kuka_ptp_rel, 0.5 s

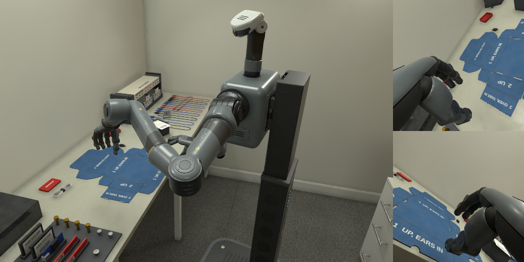R joints 38 40 -104 117 -46 -90 112, 398 4 109, 61 9 -79, 78 11 62, 51, tips 18 16 124, 27 81 125, 6 86 125, -16 87 121. L joints -9 72 13 131 70 -70 16, 483 342 282, -2 0 -100, -95 33 2, 52, tips 17 -15 124, 27 -82 125, 6 -86 125, -16 -87 121. Torso joints 708. Base. Camera -250 1109 865, 39 -81 -45, -90 -44 2

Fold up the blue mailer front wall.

R: PTP_REL {A1 -0.55, A2 -0.46, A3 -0.19, A4 -1.59, A5 -0.54, A6 0.56, A7 0.88}
R: GRIP(62.1)
L: PTP_REL {A1 20.40, A2 -4.86, A3 -28.24, A4 -8.90, A5 -8.02, A6 5.75, A7 -2.38}
L: GRIP(61.8)
L: SET_thumb({thumb_x 0.7, thumb_y 0.2, thumb_z -0.1})
L: SET_index({index_x -0.5, index_y 1.2, index_z 0.1})
L: SET_middle({middle_x 0.0, middle_y 1.5, middle_z 0.0})
